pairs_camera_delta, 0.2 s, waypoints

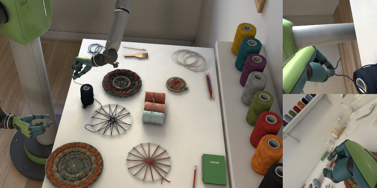R -380 106 1477, 90 -26 36, 44 66 -61, 13, tips 15 27 124, 15 66 125, 6 44 75, -10 40 66, -21 39 59. L -326 -87 1788, -63 77 13, 62 59 -51, 0, tips 15 -42 124, 17 -51 126, 7 -45 63, -10 -43 56, -22 -42 51. Camera 1408, 4 -68 -73

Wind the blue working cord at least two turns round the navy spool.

R: position x=+0 y=+0 z=+0 rotation rx=+0.2 ry=-0.4 rz=-0.1 grip=-1 thumb thumb_x=+0 thumb_y=+1 thumb_z=+0 index index_x=+0 index_y=-1 index_z=+0 middle middle_x=+0 middle_y=+0 middle_z=+0 ring ring_x=+0 ring_y=+0 ring_z=+0 little little_x=+0 little_y=+0 little_z=+0 | L: position x=+50 y=-24 z=+39 rotation rx=+3.0 ry=+3.3 rz=-1.8 grip=+1 thumb thumb_x=+1 thumb_y=-11 thumb_z=-4 index index_x=+2 index_y=+11 index_z=-5 middle middle_x=+0 middle_y=+1 middle_z=+1 ring ring_x=+0 ring_y=+0 ring_z=+0 little little_x=+0 little_y=+0 little_z=+0
